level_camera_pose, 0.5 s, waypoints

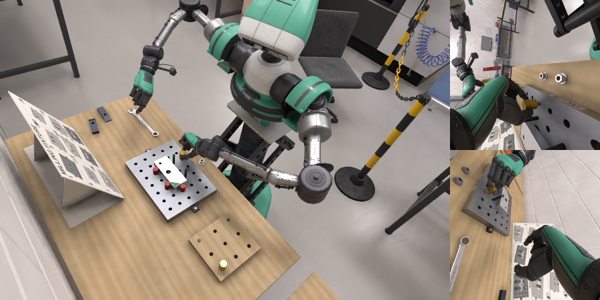R -230 811 892, -45 82 -35, 31 -22 -92, 32, tips 15 14 124, 15 79 125, 6 44 74, -10 40 67, -22 39 60. L -33 901 751, -58 81 1, 6 5 -100, 10, tips 15 -29 124, 16 -63 126, 7 -45 62, -10 -43 56, -22 -42 51. Base. Camera 970, 11 75 65, 99 -14 0
R442703473455582465531478408032t500500500i500500500m500500500r500500500l500500500 L492725438442581501506505400010t500500500i500500500m500500500r500500500l500500500 B500500500

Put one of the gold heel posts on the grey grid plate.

R443703473m500501500 L492729438442581501506505400000t501488497i501513496
